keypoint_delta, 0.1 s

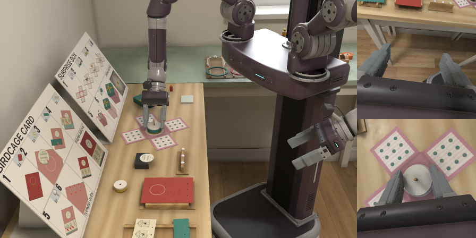R -111 765 1213, -7 80 -60, -99 0 12, 51. L 304 660 885, -81 57 8, 12 4 99, 94. Base. Camera 1592, -2 52 85, 100 3 0

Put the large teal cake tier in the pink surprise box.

R501496500495501501504501500 L499500500501500500501499500 B500500500
